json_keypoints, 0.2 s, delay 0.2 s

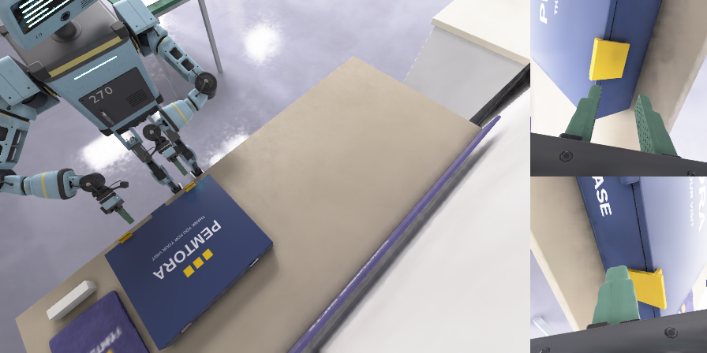R 511 -287 890, 77 0 -64, 64 1 77, 0. L 493 8 915, 75 0 -66, -66 -1 -75, 36. Base. Camera 1147 -13 1850, -37 26 -89, 66 75 -6
{"right": {"points": [419.4, -287.8, 966.8, 504.8, -287.5, 881.9, 517.7, -287.4, 897.3]}, "left": {"points": [403.4, 8.0, 994.8, 474.7, 7.3, 894.3, 512.0, 7.8, 936.5]}, "base": [0.0, 0.0, 0.000]}

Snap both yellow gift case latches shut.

{"right": {"points": [420.4, -222.8, 958.7, 505.7, -222.7, 873.7, 518.8, -222.5, 889.2]}, "left": {"points": [380.6, 57.2, 1024.4, 443.0, 56.9, 915.3, 494.2, 57.2, 970.5]}, "base": [0.1, 0.0, 0.000]}
